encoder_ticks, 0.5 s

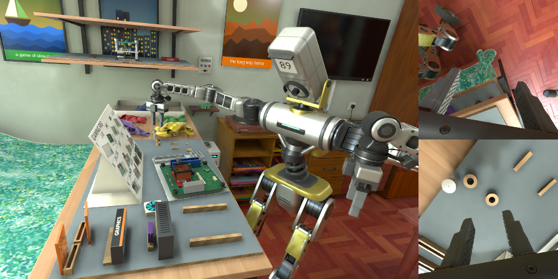R joints 74 97 -67 64 -91 97 -58, 265 -688 134, 0 1 -100, -43 90 1, 37. L joints 112 80 -86 131 -69 107 -13, 290 300 208, 0 0 -100, 92 38 0, 71. Torso joints 404. Base. Camera 937 411 558, -65 -66 -36, -73 68 8
2887,3153,1280,2779,1018,3151,1388,37,3327,2958,1074,3540,1261,3264,1899,71,404,0,0,2048

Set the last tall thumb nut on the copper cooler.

2872,3063,1310,2502,954,3124,968,37,3328,2958,1074,3540,1261,3265,1899,71,403,0,0,2048
